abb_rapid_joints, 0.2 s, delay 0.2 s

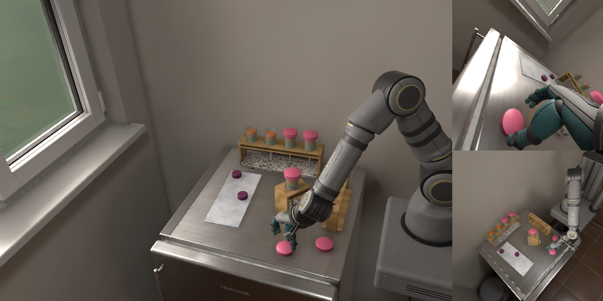R joints -4 24 32 126 -76 48 129, 421 129 48, 0 0 -100, 82 -58 0, 61, tips 13 2 104, 18 76 105, 4 76 106. Torso joints 574. Base. Camera 177 933 906, 37 -75 -55, -92 -39 -8
MoveAbsJ [-3.9,23.9,31.7,126.3,-76.4,47.5,129.3], vmax, fine, tool0;
g_MoveTo 61.4;
Set_thumb [12.9,2.1,104.4];
Set_index [17.8,76.0,105.5];
Set_middle [3.7,76.1,105.5];
Set_torso [574.2];
Set_base [0.0,0.0,0.0];

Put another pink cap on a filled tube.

MoveAbsJ [-3.7,23.8,31.6,126.5,-76.4,47.3,129.3], vmax, fine, tool0;
g_MoveTo 61.8;
Set_thumb [12.9,1.2,104.4];
Set_index [17.8,76.2,105.4];
Set_middle [3.8,76.2,105.6];
Set_base [0.0,-0.2,0.0];
